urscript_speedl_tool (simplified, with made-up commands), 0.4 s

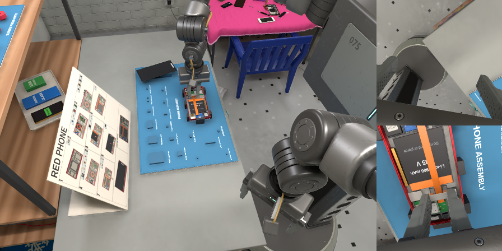R 24 779 744, 0 100 0, -99 0 -15, 23. L 178 592 206, 0 100 0, -76 0 65, 110. Base. Camera 836, 0 80 60, 100 0 0

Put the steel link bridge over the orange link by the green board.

right: speedl(in_tool([0.000, 0.001, 0.025, 0.00, 0.00, 0.00]), a=5)
right: rq_move(220)
left: speedl(in_tool([0.000, 0.000, 0.000, 0.00, 0.00, 0.00]), a=5)
left: rq_move(0)
set_base([0.000, 0.000, 0.000])
